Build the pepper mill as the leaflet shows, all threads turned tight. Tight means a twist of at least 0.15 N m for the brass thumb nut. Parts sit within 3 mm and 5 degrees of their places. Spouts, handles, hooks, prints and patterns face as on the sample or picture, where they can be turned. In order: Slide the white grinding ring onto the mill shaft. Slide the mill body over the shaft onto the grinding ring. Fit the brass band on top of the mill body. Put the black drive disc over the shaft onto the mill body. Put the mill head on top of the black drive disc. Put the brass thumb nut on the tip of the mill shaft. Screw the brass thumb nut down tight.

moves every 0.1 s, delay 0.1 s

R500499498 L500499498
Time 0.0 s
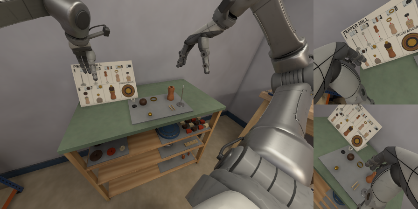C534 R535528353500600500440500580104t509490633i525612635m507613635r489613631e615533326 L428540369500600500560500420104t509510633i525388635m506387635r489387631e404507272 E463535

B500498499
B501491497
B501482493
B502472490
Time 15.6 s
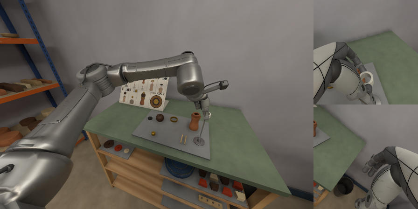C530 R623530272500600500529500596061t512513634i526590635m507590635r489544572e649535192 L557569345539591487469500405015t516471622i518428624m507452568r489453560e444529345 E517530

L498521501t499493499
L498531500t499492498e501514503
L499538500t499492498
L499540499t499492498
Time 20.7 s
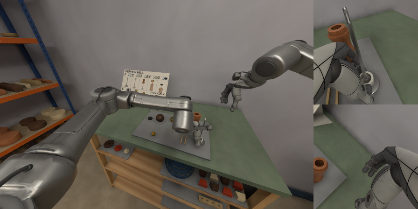C530 R587563359500600500514500599061t512513634i526590635m507590635r489544572e638537269 L557610345539591487469500405016t516472622i518428623m507452568r489453560e446551347 E517530

Lt500501500i500499500
Lt500501500
Lt499505500i500496500
Lt499506500i499494500m500501505r500502505
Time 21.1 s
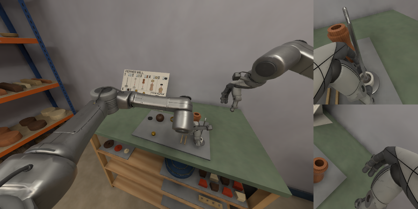C530 R587563358500600500514500599061t512513634i526590635m507590635r489544572e638537269 L557610345539591487469500405019t516474622i518426624m507452568r489453560e446551347 E517530

Lt500504500m500502508r500503507
Lm500502508r500503507
Li499499500m500500507r500501506
hold
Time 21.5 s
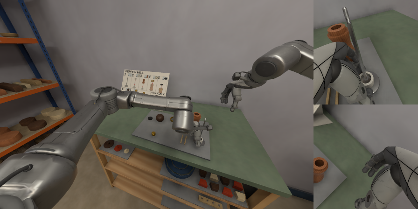C530 R587563358500600500514500599061t512513634i526590635m507590635r489544572e638537269 L557610345539591487469500405025t515479622i517420624m507454576r489457568e446551347 E517530

Lr500500503
hold
R495501501 L497494500m500500501
R488504503 L493485501
R478508507 L487477505
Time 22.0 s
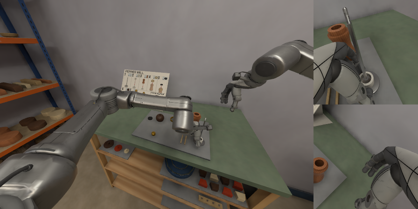C530 R587564359499600500514500599061t512513634i526590635m507590635r489544572e637537269 L557609345539591487469500405026t515479622i517420624m507453580r489457571e445551347 E517530

R467511512500499499500 L480475509500500501500
R461515515 L472478517501501502500t500499500i500501500
R457516516 L463485525501503503500
R459517515501499500500 L456490531501503503500
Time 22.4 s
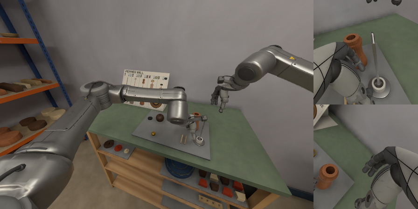C530 R576569363500600499513501599061t512513634i526590635m507590635r489544572e632539278 L550600349538592488469500405026t515479622i517420624m507453580r489457571e437545346 E517530

R462518514 L453492534502503504500
R469518511 L453493534502503504500
R479517507 L455493533502503504500
R488513503 L455493533502503504500
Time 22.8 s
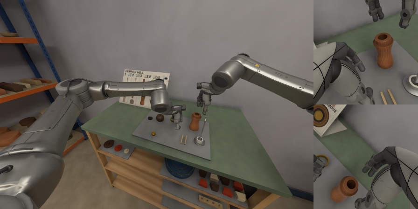C530 R561576369500600500512500599061t512513634i526590635m507590635r489544572e623541287 L532597362532594489464501407025t515478622i517421624m507453580r489457571e419542342 E517530

R496507500 L455492533502503504500
L455492533502503504500
L455493534502503504500
L455493534502503504500
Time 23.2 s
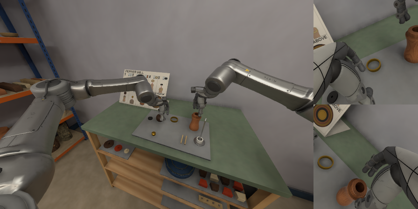C530 R558580371500600500512500599061t512513634i526590635m507590635r489544572e621543289 L513594377527596490460501408025t515478622i517421624m507453580r489457571e405541336 E517530

R500499499 L455492533502503504500
L459493529502503503500
L467494524502502502500
L478497516502502502500
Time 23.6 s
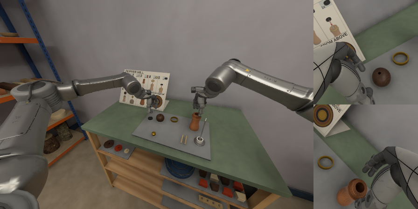C530 R558580371500600500512500599061t512513634i526590635m507590635r489544572e621543289 L495591391521597491456501410025t515478622i517421624m507453580r489457571e396541331 E517530

hold
L499498500
hold
hold
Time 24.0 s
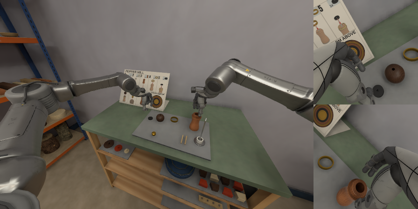C530 R558580371500600500512500599061t512513634i526590635m507590635r489544572e621543289 L489591395520598492454502411025t515478622i517421624m507453580r489457571e394542330 E517530

hold
hold
R502499499 L502500498
L503500498
hold
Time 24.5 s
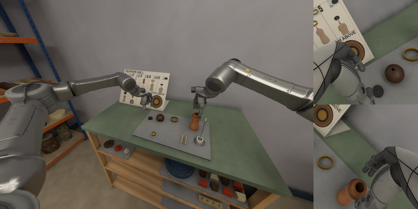C530 R558580371500600500512500599061t512513634i526590635m507590635r489544572e621543289 L489591395520598492455502411025t515478622i517421624m507453580r489457571e394542330 E517530

L501498499
hold
hold
R500505499
R500512499500499500500
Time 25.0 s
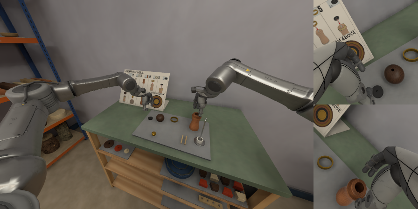C530 R558580371500600500512500599061t512513634i526590635m507590635r489544572e622543289 L489591395520598492455502411025t515478622i517421624m507453580r489457571e394542330 E517530

R500516499
R500515499
R500514498
R500513498
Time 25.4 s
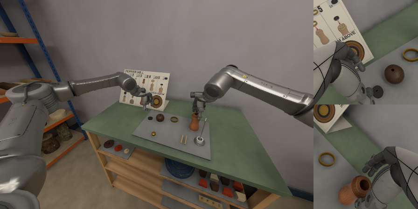C530 R558586371500600500511500599061t512513634i526590635m507590635r489544572e622546289 L489591395520598492455502411025t515478622i517421624m507453580r489457571e394542330 E517530

R501509498
hold
R501500499
Rt500501500i500499500m500499500
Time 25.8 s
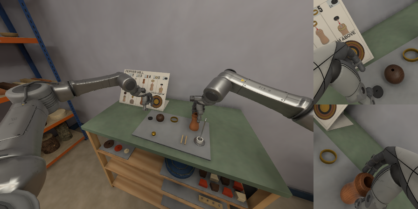C530 R558590371500600500511500599061t512513634i526590635m507590635r489544572e622548289 L489591395520598492455502411025t515478622i517421624m507453580r489457571e394542330 E517530

Rt501504500i500495500m500495500
Rt501508500i500492500m500492500
Rt501504500i500495500m500495500
Rt501504500i500495500m500495500
Rt500501500i500499500m500499500
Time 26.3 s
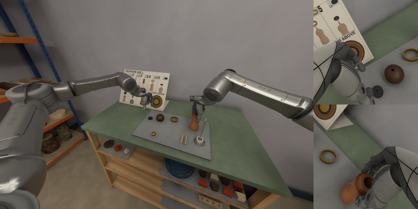C530 R558590371500600500511500599049t513518634i526582635m507583636r489544572e622548289 L489591395520598492455502411025t515478622i517421624m507453580r489457571e394542330 E517530

Rt500508499i500497500m500496499r500500498
Rt501515498i499494499m500494498r500500497
Rt501517497i499492499m500492498r500500497
Rt501518497i499491499m500490498r500500497
Rt501517497r500500497
Rt501517497r500500497
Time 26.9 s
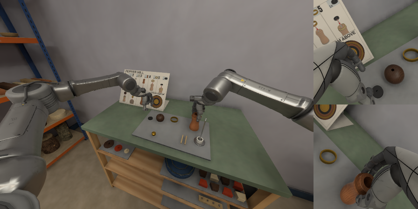C530 R558590371500600500511500599046t514520634i526581635m507582635r489544568e622548289 L489591395520598492455502411025t515478622i517421624m507453580r489457571e394542330 E517530

Rt501517497r500500497
Rt501517497r500501497
Rt501517497r500501497
R501491499t501518497r500501497
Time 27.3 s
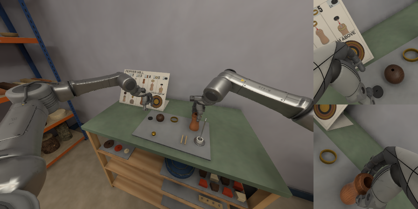C530 R558590371500600500511500599045t514520634i526581636m507582635r489544564e622548289 L489591395520598492455502411025t515478622i517421624m507453580r489457571e394542330 E517530

R501480499t501518497r500501498
R500466498t501518497r500501498
R499456497t501517497r500501499
R500451495t501517497
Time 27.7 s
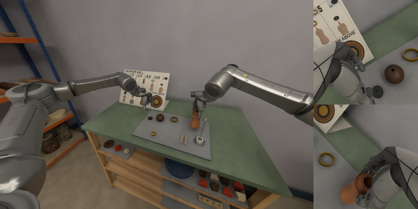C530 R558583371500600500512500599045t514520634i526581636m507582636r489546561e622544289 L489591395519598492455502411025t515478622i517421624m507453580r489457571e394542330 E517530

R500451491t501517497
R500453484t501517497
R500454477t501518497e500479494
R500457469t501518497e504482491 Le503498501
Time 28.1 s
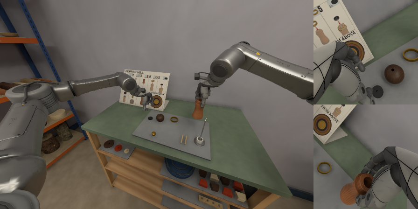C530 R558563367500600500512500599045t514520634i526581636m507582636r489546560e621534288 L489591395520598492455502411025t515478622i517421624m507453580r489457571e394542330 E517530

R499460463t501517497
R500467459t501517496i499491498
R499474459t501517496
R500490467t501517497
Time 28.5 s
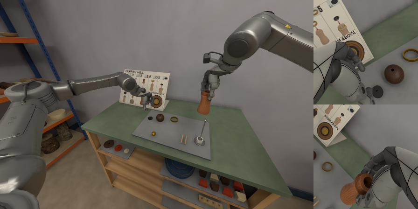C530 R557547354500600501512499599045t514520634i526581636m507582636r489546560e624525283 L489591395520598492455502411025t515478622i517421624m507453580r489457571e394541330 E517530

R500506479t501518497i499492499
R500512490t501518497
Rt501518497
Rt501518497
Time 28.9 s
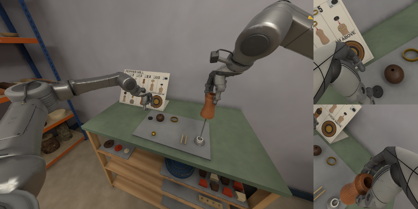C530 R557547345500600501512499599045t514520634i526581635m507582636r489546560e627525279 L489591395520598492455502411025t515478622i517421624m507453580r489457571e394541330 E517530

Rt500518497
Rt500518497
R501505499t500518497
R502514499t500518497
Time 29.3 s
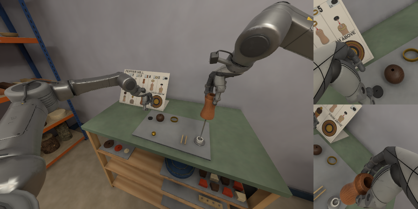C530 R557547345500600500512500599045t514520634i526581636m507582636r489546560e627525279 L489591395520598492455502411025t515478622i517421624m507453580r489457571e394541330 E517530

R502526499t500518497
R501534499t500518497
R500540499t500518497
R500541499t500518497
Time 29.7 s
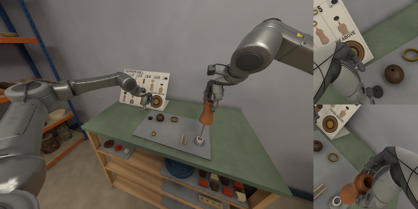C530 R557557345500600500512500599045t514520634i526581636m507582636r489546560e629530279 L489591395520598492455502411025t515478622i517421624m507453580r489457571e394541330 E517530

R500543498500501500500t500518497
R500542498t500518497
R500538498t500518497
R501531499t500518497
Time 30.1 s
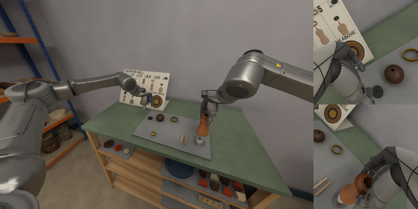C530 R557575345500600500512500599045t513520634i526581636m507582636r489546560e631538279 L489591395520598492455502411025t515478622i517421624m507453580r489457571e394541330 E517530

R501522499t500518497
R500515498t500518497
R500510498t500518497
R500510498t500518497
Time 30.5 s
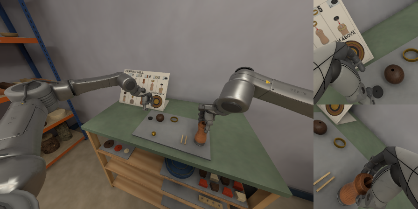C530 R557585345500600500512500599045t513520634i526581636m507582636r489546560e632544279 L489591395519598492455502411025t515478622i517421624m507453580r489457571e394541330 E517530

R500507499t500518497
Rt500518497
Rt500518497
Rt500518497
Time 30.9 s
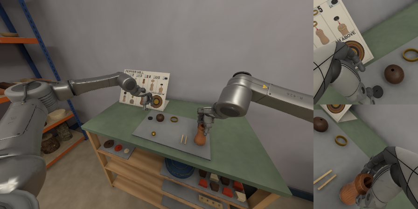C530 R557588345500600500512500599045t513520634i526580636m507582636r489546560e632545279 L489591395520598492455502411025t515478622i517421624m507453580r489457571e394541330 E517530

Rt500515497i499493499m500492498
Rt500506499i500497499m500497499
Rt500499500i500501500m500501500
hold
Ri500501500m500501500
Rt500499500i500501500m500501500
Rt500498500i500502500m500502500
Rt499495500i500506500m500505500r500499502
Rt499495500i500507500m500506500r500499506
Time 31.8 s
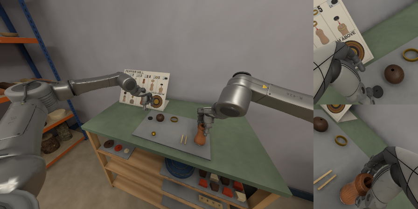C530 R557589345500600500512500599052t513516634i526583635m507585636r489546560e632545279 L489591395520598492455502411025t515478622i517421624m507453580r489457571e394541330 E517530

Rr500499506
Rr500499506
Rr500499505
Rr500499504
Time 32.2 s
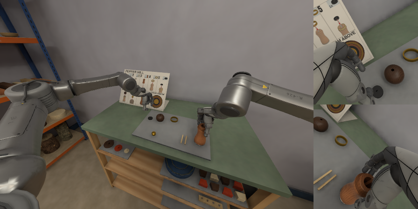C530 R557589345500600500512500599062t512512634i526590635m507590636r489544568e632545279 L489591395520598492455502411025t515478622i517421624m507453580r489457571e394541330 E517530

hold
R501498499
R501491499
R500482499t500501500i499499500m500499500
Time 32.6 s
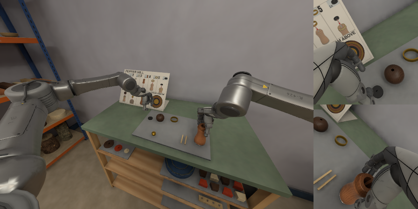C530 R557588345500600500512500599062t512512634i526590635m507590636r489543571e632545279 L489591395520598492455502411025t515478622i517421624m507453580r489457571e394541330 E517530

R496478506t500504500i499498500m500498500
R490479515t500501500i500499500m500499500
R483488528
R477499539
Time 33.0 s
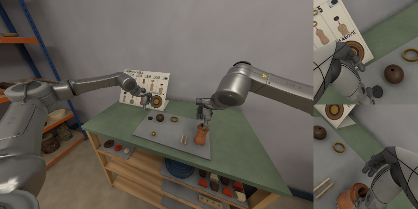C530 R555580349500600500512500599059t513514634i526588635m507589636r489543571e629542282 L489591395519598492455502411025t515478622i517421624m507453580r489457571e394541330 E517530

R474505544
R473506545
R473506544
R473506544
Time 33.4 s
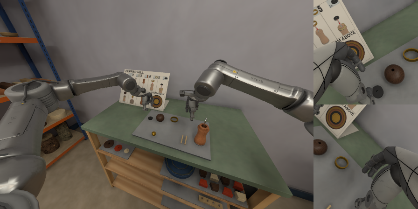C530 R544582367501600499512501599059t512513634i526588635m507589636r489543571e616542293 L489591395519598492455502411025t515478622i517421624m507453580r489457571e394541330 E517530

R475512543
R476518541e461515522
R481529533e468521517
R486539524e476526512
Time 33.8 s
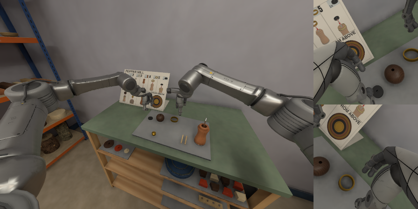C530 R534588385501600499512501599059t512513634i526588635m507589636r489543571e600545303 L489591395519598492455502411025t515478622i517421624m507453580r489457571e394541330 E517530

R493539513
R497532505
R500518500
hold
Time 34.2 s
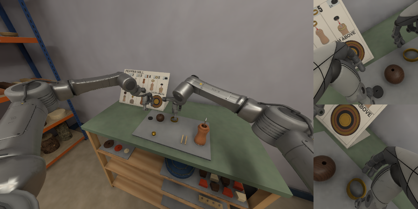C530 R531602390501600500512500599059t512513634i526588635m507589636r489543571e594553307 L489591395519598492455502411025t515478622i517421624m507453580r489457571e394541330 E517530

hold
hold
R501506499
R501511499
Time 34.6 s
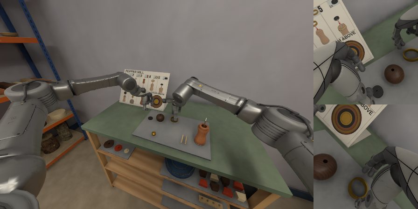C530 R531603390501600500512500599059t512513634i526588635m507589636r489543571e594554307 L489591395520598492455502411025t515478622i517421624m507453580r489457571e394541330 E517530

R501514499
R500511499
R500507498
hold
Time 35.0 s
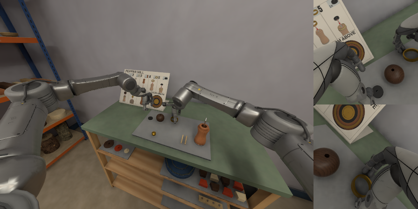C530 R531608390501600500512500599059t512513634i526588635m507589636r489543571e594557306 L489591395520598492455502411025t515478622i517421624m507453580r489457571e394541330 E517530

hold
Rt500501500i500498500m500498500
R501500499500500501500t501505500i500495500m500494500
Rt501508500i500495500m500491500
Rt501504500i500495500m500493500
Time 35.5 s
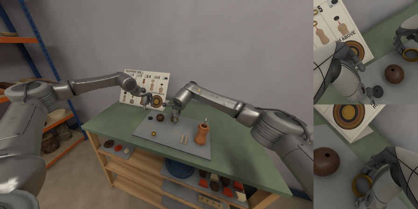C530 R531609391500600501512499599054t513516634i526585635m507587635r489543571e594557306 L489591395520598492455502411025t515478622i517421624m507453580r489457571e394541330 E517530

Rt501504500i500495500m500495500
Rt500499500i500498500m500494500
Ri499500500
Rt500504499i499497499m500498499
Rt501513498i499494499m500496498r500500498
Rt501519497i500492499m500494498r500500497
